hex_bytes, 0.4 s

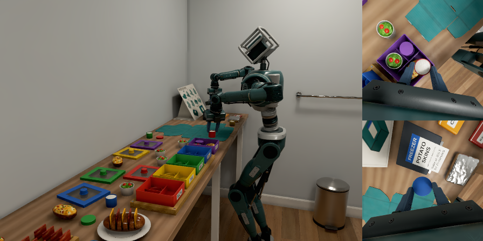R 267 406 2378, 0 100 -1, 97 1 24, 47. L 177 438 1651, -9 94 32, 97 1 25, 40. Base. Camera 553, 0 23 97, 100 1 0

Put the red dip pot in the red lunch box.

800800800800800800A87800800800800800800A565E5B2C805
